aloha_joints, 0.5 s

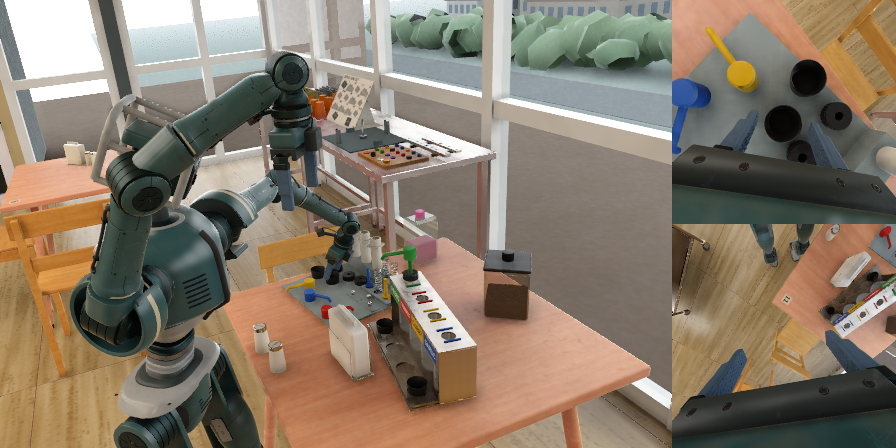R joints 155 7 -126 52 -27 115 -142, 406 -94 1466, 0 0 -100, 0 100 0, 110. L joints 64 91 -110 63 97 -68 -38, 150 712 870, -40 7 -91, 18 98 -1, 69. Torso joints 481. Base. Camera 788 -996 1804, -31 87 -38, 95 30 -8
[1.117, 1.596, -1.921, 1.107, 1.689, -1.190, -0.666, 0.63, 2.699, 0.122, -2.191, 0.910, -0.474, 2.009, -2.471, 1.00, 0.481, 0.000, 0.000, 0.000]

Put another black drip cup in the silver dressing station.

[1.069, 1.545, -1.956, 1.056, 1.755, -1.122, -0.679, 0.55, 2.700, 0.123, -2.191, 0.911, -0.473, 2.009, -2.470, 1.00, 0.481, 0.000, 0.000, 0.000]
